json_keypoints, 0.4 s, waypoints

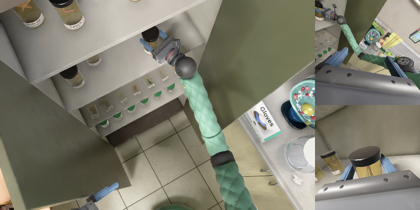R 985 -352 120, 96 29 -1, 29 -96 0, 68. L 449 2 350, 10 -92 -38, -92 -23 32, 110. Camera 462 -98 1126, 23 -13 -96, -49 -87 0
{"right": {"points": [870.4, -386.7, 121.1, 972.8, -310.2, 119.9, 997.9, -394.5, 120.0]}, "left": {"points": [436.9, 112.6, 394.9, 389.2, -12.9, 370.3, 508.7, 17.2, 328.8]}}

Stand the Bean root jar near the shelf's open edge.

{"right": {"points": [841.2, -439.0, 110.0, 951.9, -379.5, 110.0, 966.1, -453.2, 109.8]}, "left": {"points": [436.1, 112.7, 394.3, 388.5, -12.8, 369.7, 508.0, 17.3, 328.4]}}
